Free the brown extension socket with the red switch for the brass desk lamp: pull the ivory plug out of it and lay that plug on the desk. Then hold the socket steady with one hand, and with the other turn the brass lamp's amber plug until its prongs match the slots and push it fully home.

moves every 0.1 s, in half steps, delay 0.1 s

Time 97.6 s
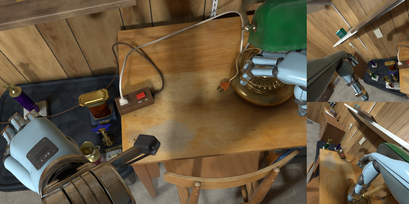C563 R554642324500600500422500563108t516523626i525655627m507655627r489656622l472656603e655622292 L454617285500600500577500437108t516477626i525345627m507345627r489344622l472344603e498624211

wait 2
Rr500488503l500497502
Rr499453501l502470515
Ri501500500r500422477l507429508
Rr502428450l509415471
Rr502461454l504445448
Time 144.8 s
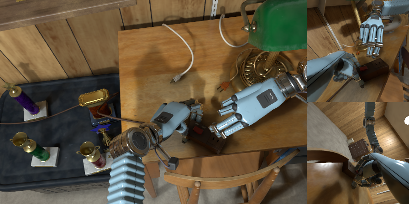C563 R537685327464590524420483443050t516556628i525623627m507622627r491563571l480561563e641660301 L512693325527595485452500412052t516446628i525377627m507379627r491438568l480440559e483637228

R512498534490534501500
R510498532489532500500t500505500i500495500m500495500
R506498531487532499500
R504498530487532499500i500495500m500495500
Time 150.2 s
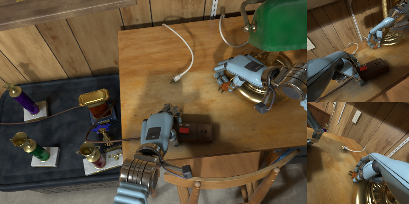C563 R541695361493600494438501579013t516574627i525606627m506600626r491562566l480561557e624674291 L502693323531595500497501400045t516441628i526380627m507380627r490436559l479437552e473632214

Rt503520489i498485496m500487496r499500496l500500497
Lt501482497i498513499m499518496r499499499l500500499
R499496499t502520491i498485497r499500496l500500497
R499482496t502517494i498488498m499490498l500501497
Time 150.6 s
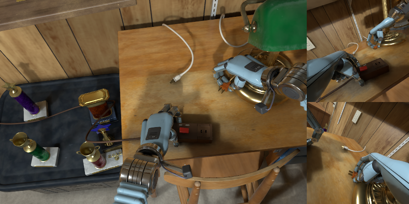C563 R541696361493600494438501579013t516574626i526605627m507600626r491562562l479561554e624674290 L502693323531595500497501400045t516441628i526380627m507380627r490436558l478437551e473632214

R499464493t502516494i498489498r500501497
R497450489r500502498l500501498
R498448487t502519492i498488497m499489496
R499456490t503521492i498486497m499488496r499502499
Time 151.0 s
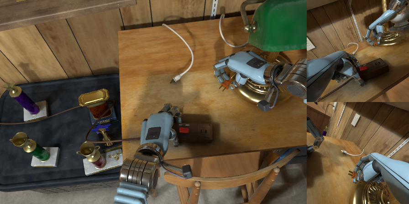C563 R541689359493600494438500579013t515573626i526605627m507599627r491562559l478562551e624673292 L502693323531595500497501400046t516442628i525380627m507380627r490435558l478437551e473632214

R499470493t503523490i497485496m498486495
R500486497t502520492i497487497m498488496r499502499
R500496500t502517494i498489498m499490497
hold
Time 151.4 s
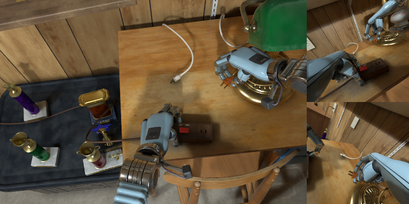C563 R541682358493600494439500579013t515573626i525605627m506599627r490565557l478563551e623672295 L502693323531595500497501400046t516442628i525380627m507380627r490435558l478437551e473632214

hold
R496498493507496496500
R493496484514490494500
R491494477521486493500
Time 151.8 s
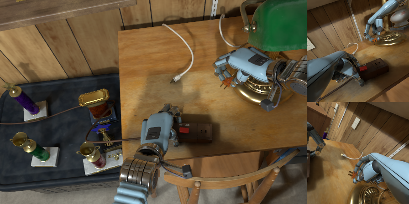C563 R540682357495600498437499577013t515573627i526604627m507599627r490565557l478562551e623672295 L502693323531595500497501400046t516442628i525380627m507380627r490435558l478437551e473632214

R490496473525484491500
R488494472527484490500t503518492i498488497m499489496 L499504501496498501500
R488494472527484490500t503520492i498487497m499488496 L499502501492498500500
R488496472525482491500t503522490i497485496m499487495 L499502504486500500500
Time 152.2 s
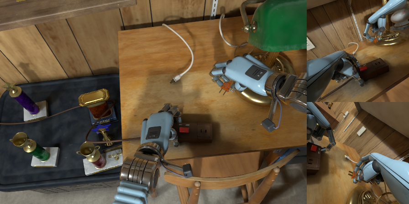C563 R538680352501599517427489568013t515573627i526604627m506599627r490565557l478562551e627672292 L502693323531595499498499400046t516442628i525380627m507380627r490435558l478437551e473631214

R490496470525482491500i497486496 L499502507482500502500
R490496470528482491500t503519492i498487497m500489496 L500502506480500503500
R490498470528482491500t503520492m500488496 L499502504482500502500
R490496473527482490500t503519492 L499502504482500502500
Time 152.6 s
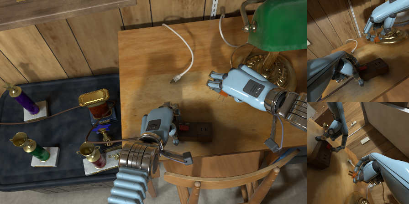C563 R536679346504592538418481554012t515573626i526604627m507599627r490565557l478562551e631672289 L502693324530594487498487401046t516442628i525380627m507380627r490435558l478437551e474628220

R490496473527484490500t502517493i498489497m499490496 L500502506480500503500
R490496470527482490500t503519492i497488497m499489496 L500502506480498503500
R490498470527482490500t503518493 L499502504482498502500
R490498473528482491500t503520492i497487497m499488496 L500504506482500502500
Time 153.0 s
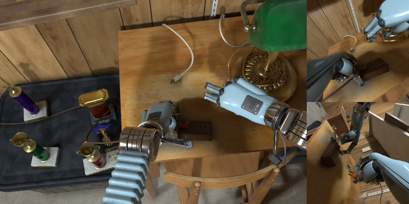C563 R534678341505582557410479538013t515573626i526604627m507599627r490565557l478562551e635672287 L502692325529592475498474403046t516442628i525380627m507380627r490435558l478437551e476624226

R491498472528482491500t502518493i498488497m499489496 L499504504484500502500
R491498472527482490500 L500504503487500502500
R490498473527484490500t503520492i498487497m499488496 L500504500490500501500
R491498475527484490500t503523490i498485496m499487495 L500504500
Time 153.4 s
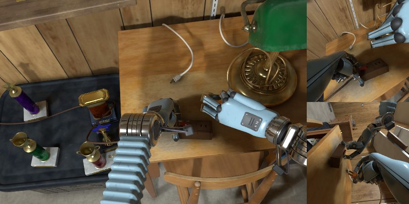C563 R532676336501567574405479521013t515573627i526604627m506599627r490565557l478562551e639671285 L502691325529589466498465406046t516442628i525380627m507380627r490435558l478437551e480622232

R491500475527482490500
R491502477525482491500m500487495
R487504482523486491500t503521491i498486496m500488495
R477506483516490493500t503523490i497485496m500487495
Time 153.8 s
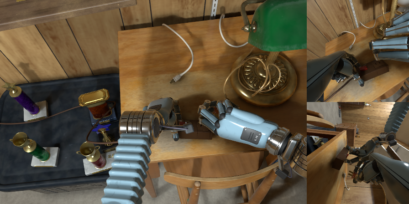C563 R530676331496553585402482506012t515573627i526604627m506598627r490565557l478562551e642669284 L502691325529589465498464407046t516442628i525380627m507380627r490435558l478437551e481622233

R467510485
R466512489503498500500
R470514493i498485496
R482508496
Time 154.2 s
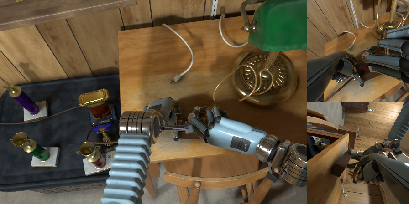C563 R523678328493546589401485500012t515573627i525604627m506598627r490565557l478562551e638672284 L502691325529589465498464407046t516442628i525380627m507380627r490435558l478437551e481622233

R493502499
hold
Rt503520492i498487497m500489496
R500500500t502517494i499489498m500491497
R499508496499500496500
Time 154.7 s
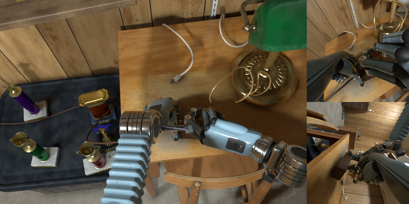C563 R521679328493546588401485500012t515573627i525604627m506598627r490565557l478562551e635673283 L502691325529589465498464407046t516442628i525380627m507380627r490435558l478437551e481622233

R497514494497498494500
R497514494499498496500t502519492i498488497m500490496
R499512496500498497500t502518493
R499510496i498489497
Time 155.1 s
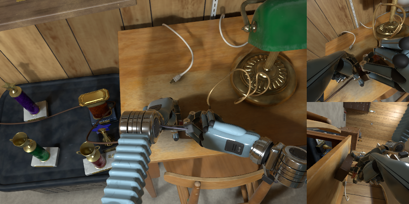C563 R520681327494547588401488499013t515573627i526604627m507599627r490565557l478562551e635673284 L502691325529589465498464407046t516442628i525380627m507380627r490435558l478437551e481622233

R500508497t502520492i497487497m498489496
R500506497t502518494i498489498m498490497
hold
R499500499
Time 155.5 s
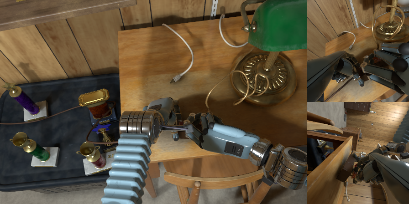C563 R520683327493547588401488499013t515572627i526604627m506599627r490565557l478562551e635673283 L502691325529589465498464407046t516442628i525380627m507380627r490435558l478437551e481622233

hold
hold
R500504497
R499510496503500500500
R499514493t503519492i497488497m500489496
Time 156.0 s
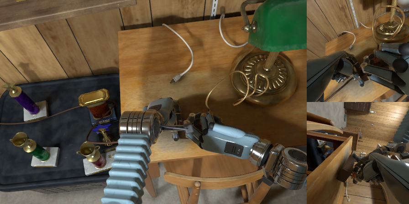C563 R520683326493547588401488499013t515572627i526604628m506599628r490565557l478562551e635673283 L502691325529589465498464407046t516442628i525380627m507380627r490435558l478437551e480622233

R499518493501500499500t503522491i497487496m500488495
R500518494503500500500t503523490i497486496m499487495
R499518493501500499500t504524490i498485496m499486495
R500522492501500499500
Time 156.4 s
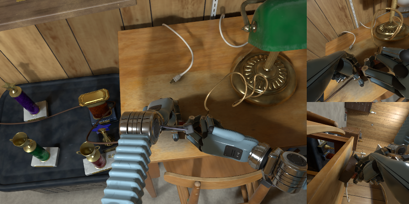C563 R520685326493545589401487498012t514573627i525603627m507599627r490565557l478562551e635675280 L502691325529589465498464407046t515442628i525380627m507380627r490435558l478437551e480622233

R500526492
R500528492500500497500
R500528492
hold
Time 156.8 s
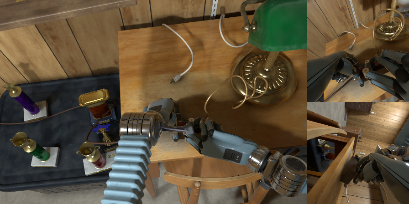C563 R520686325493543590401487498012t514572627i526603627m507599627r490565557l478562551e635675277 L502692325529589466498465406046t515443628i525380627m507380627r490435558l478437551e480622233

R500528494
L500502500494500500500
hold
hold
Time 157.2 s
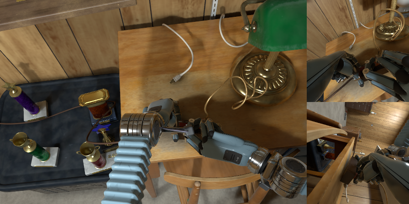C563 R520686324493541591401486498012t513572627i526603627m507599627r490565557l478562551e635676276 L502692325529589466498465406046t515443628i525380627m507380627r490435558l478437551e480622233

R501516499
R501508501
R501498504499500496500
R501492504 L500504500
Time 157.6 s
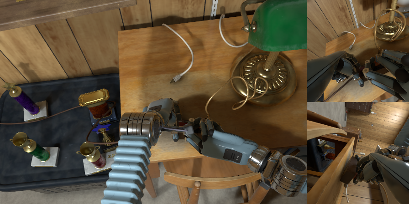C563 R520686325493543590401487498012t514572627i526603627m507599627r490565557l478562551e635675277 L502692325529589466498465406046t515443628i525380627m507380627r490435558l478437551e480622233

R500492503
hold
R500496500 L500504497
hold
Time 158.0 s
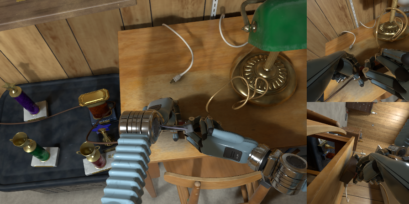C563 R520685325493543590401488498012t515572627i526603627m508598627r490565557l478562551e635675279 L502691325529589465498464407046t515443628i525380627m507380627r490435558l478437551e481622233

R501498499500500500500t503523491r500500501
R501502499t502515496i498492498m499494497r500500502l501500502
R501502496t502510497i499498499m499501498r500498508l502499506
R500494483t501496500i500514500m500514500r500499512l502497508
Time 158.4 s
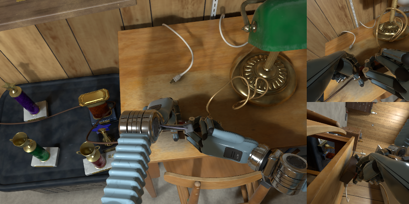C563 R520685325494543590401488498013t515572628i526604627m507599627r490565559l478562552e635675279 L502691325529589464498463407046t516443628i525380627m507380627r490435558l478437551e481622233

R500482469t501491500i500516500m500516500r500499509l501499508
R503474452500498500500t501488500i499515500m499518500r500500506l501500505
R507474442500496500500t500491500i499505500m499509500 L501504499500500500500
R509478433500488500500t499493500r500500502l501500502 L504504501503504500500
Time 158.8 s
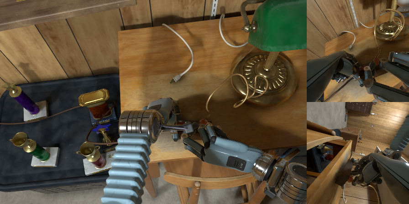C563 R521681317493543590401488497041t517563628i525621627m507618627r490563570l479560561e635676276 L502691325529589464498463407046t515443628i525380627m507380627r490435558l478437551e481622233

R512484431500482500500t500498499i500498500 L506504506508510500500
R511492443500484500500t500501498 L511504508514518497500
R508496460500488500500 L514502511518524493500
R504498479 L516502513521526493500
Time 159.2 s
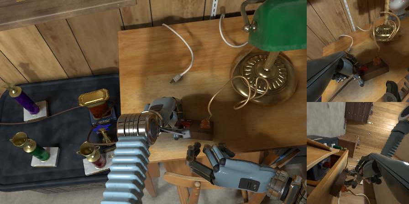C563 R523678304483543589402488486045t516558628i525619627m506620627r490563572l479560563e641674272 L503692327527591468488471405046t516443628i525380627m507380627r490435558l478437551e481624233

L517502514523526494500
R500500500 L516504515523526494500
L514504514521526493500
L514504511521526493500
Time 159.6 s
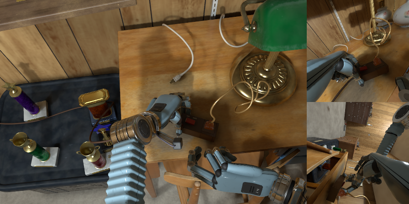C563 R523677302481543588402488485044t516560627i525619627m506620627r490563572l479560563e642673272 L506692331526594478467488406046t516442628i525380628m507380627r490435558l478437551e484632233

L514506511520524494500
L510506510514518497500
L507504507510512499500
L504504501504506499500
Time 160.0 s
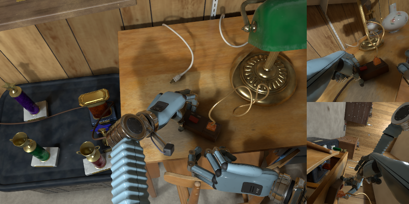C563 R523677302481543588402488485044t516560627i525619627m506620627r490563572l479560563e642673272 L509693333527595486452501412046t516442628i525380628m507380627r490435558l478437551e491636237

L501502499501502499500
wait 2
Lt501486499i500510499m499514497
L500498500t500495500i500503500m500505499
L497484500t500501500i500499500m500499500
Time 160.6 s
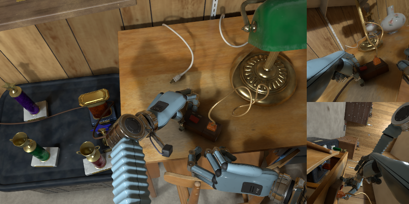C563 R523677302481543588402488485044t516560627i525619627m506620627r490563572l479560563e642673272 L510693334528595487451503413046t516442628i525380628m506380627r490435558l478437551e492636238

L493468501t500503500i500497500m500497500
L486452500t500505500i500495500m500496500
L480442494500496500500t500503500i500498500r500500502l500500502e465472482
L466446475500488500500t500510500i500491500m500490500r501503505l501502504e443476449
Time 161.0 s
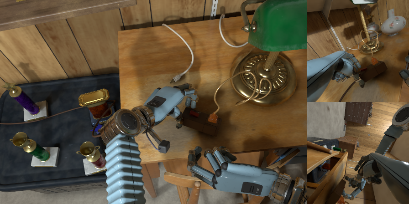C563 R523677302481543588402488485044t516560627i525619627m506620627r490563572l479560563e642673272 L508687334528595487451503413053t516446628i525376628m506376627r490435558l478437551e489634237

L454456452500482500500t500512500i500488500m500487500r500501509l502503506
L452462444501480499500r500499506l501500505
L456466448500482497500t500505499r500500503l501499504
L466472461499486499500r500500503l501499503
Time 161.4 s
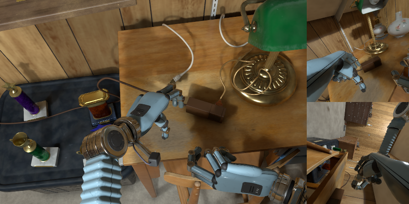C563 R523677302481543588402488485044t516560627i525619627m506620627r490563572l479560563e642673272 L498675324529595492464503407079t516458628i525363628m506363628r490436566l479439558e476630222

L476480473499490499500r500500503
L489490486r500500503l501500502
Lt500501500r500500503l501500502
L500500500500500500500
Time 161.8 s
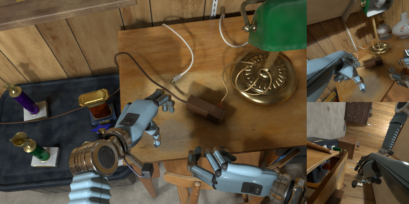C563 R523677302481543588402488485044t516560627i525619627m506620627r490563572l479560563e642673272 L493672319530595493470503405079t516458627i525363628m506362628r491437570l479439561e471628213

L500500500l501500501
hold
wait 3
L500502500
hold
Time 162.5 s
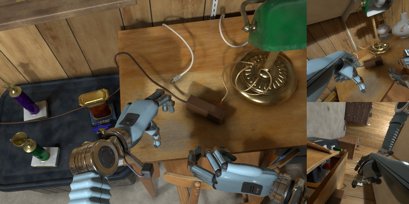C563 R523677302481543588402488485044t516560627i525619627m506620627r490563572l479560563e642673272 L493672319530595493470503405080t516459627i525363628m506362628r491437571l480439563e471628213

hold
hold
R503500508492502500500t500502500i500499500m500499500 L496490490
R506500520482506502500t500504500i500497500m500497500r500500497l501500498 L493480482
R506498528475508503500t500502500i500499500m500499500r500500499l501500500e496494527 L489474475
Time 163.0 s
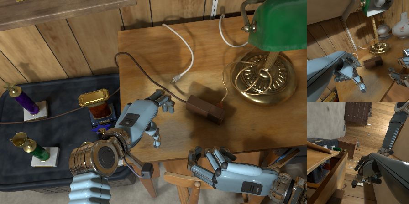C563 R523678303482545587402488486043t516560627i525619627m506619627r490563572l479560563e642673273 L493672319530595493470503405080t516459627i525363628m506362628r491437571l480439563e471627213

R507498532470510504500t500504500i500497500m500497500r500500498l501500498e496494533 L487470473
R509500534469512503500t500499500i501500500m501500500r500500501l501500501e496494530 L486470475
R509498537469512503500t500498500 L489472475
R509498537468512504500i500501500m500501500 L490474476
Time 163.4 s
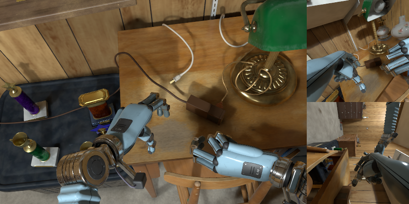C563 R525679309487563576401483496037t516563627i526616627m507617627r491563570l480560562e641672279 L490665313529595494470503405080t516459627i525363628m506362628r491437571l480439563e468624207

R509500537466512503500 L491480480e491482483
R509498537468512504500 L494488489
R509500537468512504500
R510500538468510504500
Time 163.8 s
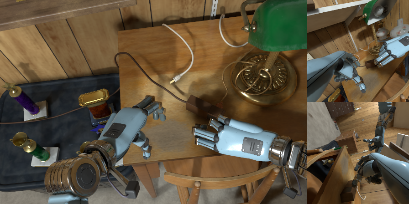C563 R527679316490578561402481508040t516561627i526617627m507617627r491563571l480560563e641669286 L488661309530595494470503405080t516459627i525363628m506362628r491437571l480439563e466621203

R509500540468510504500
R510500538468512504500
R510502538467512502500
R509502537469512503500
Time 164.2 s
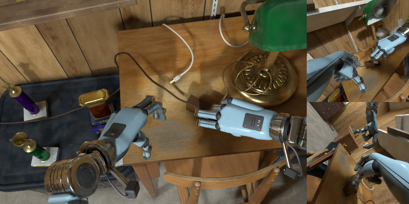C563 R529680324491591540404482521040t516561627i526617627m507617627r491563571l480560563e641665292 L488661309530595493470503405080t516459627i525363628m506362628r491437571l480439563e466621203

R509502540468512504500
R510502538468512504500
R510502538468512504500
R510502538468512504500
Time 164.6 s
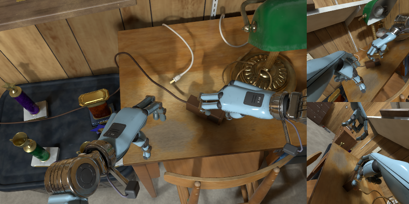C563 R531681332491599513407487535040t516561627i526617627m507617627r491563571l480560563e641662298 L488661309530595493470503405080t516459627i525363628m506362628r491437571l480439563e466621203

R512502540469510503500
R512504540469510503500
R509504537469512503500
R507502530475510503500
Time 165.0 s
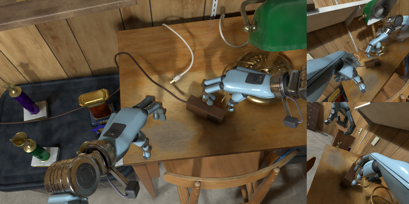C563 R534682340489599488411495545040t516561627i526617627m507617627r491563571l480560563e641658303 L488661309530595494470503405080t516459627i525363628m506362628r491437571l480439563e466621203

R507500524480508503500
R504500513
hold
hold
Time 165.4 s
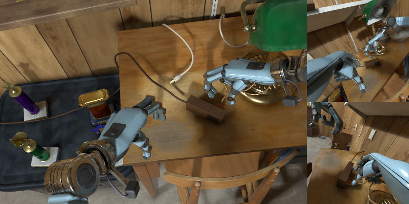C563 R535682344486595474414501550040t516561627i526617627m507617627r491563571l480560563e639657305 L488661309530595493470503405080t516459627i525363628m506362628r491437571l480439563e466621203

R500512497t500501500i500499500m500499500
R500526497t500504500i500497500m500497500r500500498l500501498
R499532499t500501500i500499500m500499500r500499500l500501500
R499530499t500504500i500497500m500497500r500500498l500500498
